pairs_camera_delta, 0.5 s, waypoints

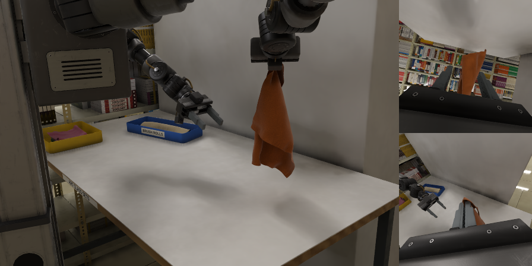R 190 -180 1011, 15 15 98, 99 0 -15, 2. L 36 -31 1235, 56 60 -58, 80 -20 56, 59. Base. Camera 514, -4 -96 -29

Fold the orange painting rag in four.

R: position x=-16 y=+0 z=+3 rotation rx=-0.5 ry=-13.4 rz=-4.1 grip=-2 | L: position x=+0 y=+0 z=+0 | base forward=+0 left=+0 turn_left=+0.0
